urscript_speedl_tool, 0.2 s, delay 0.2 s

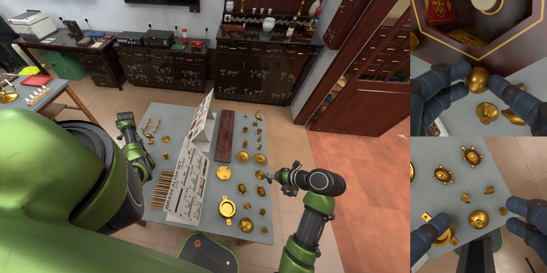R 315 674 244, 10 99 14, 84 0 -55, 53, tips 0 -36 145, 12 35 146, -12 34 146. L -427 835 582, 17 98 -13, -79 21 58, 16, tips 0 17 145, 12 -16 146, -12 -16 147. Base. Head 28 53. Camera 1820, 0 80 60, 100 0 0

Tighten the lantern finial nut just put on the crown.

speedl(in_tool([0.000, 0.000, 0.000, 0.00, 0.00, 0.00]), a=5) # right
rq_move(147) # right
set_thumb([0.000, 0.000, 0.000]) # right
set_index([0.000, 0.000, 0.000]) # right
set_middle([0.000, 0.000, 0.000]) # right
speedl(in_tool([-0.001, -0.001, 0.000, 0.01, -0.01, 0.03]), a=5) # left
rq_move(253) # left
set_thumb([0.000, 0.000, 0.000]) # left
set_index([0.000, 0.000, 0.000]) # left
set_middle([0.000, 0.000, 0.000]) # left
set_base([0.000, 0.000, 0.00])
set_head([0.00, 0.00])
